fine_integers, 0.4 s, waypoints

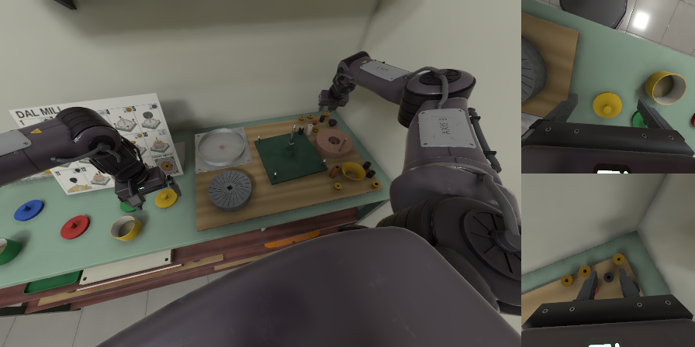R 648 -625 943, 43 -26 -87, -50 -87 1, 39. L 488 152 940, 0 0 -100, 0 100 0, 110. Base. Head -25 54. Camera 122 -33 1440, 52 -25 -82, -43 -90 0
64842,-62454,94267,28065,-7520,7524,3889,48845,15173,93977,3,-31401,-2,11000,0,0,0,-4413,9509

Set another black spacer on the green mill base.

64779,-62334,90193,28068,-7508,7516,3889,48854,15160,93965,1,-31399,-3,11000,-3,-20,-2,-4408,9510
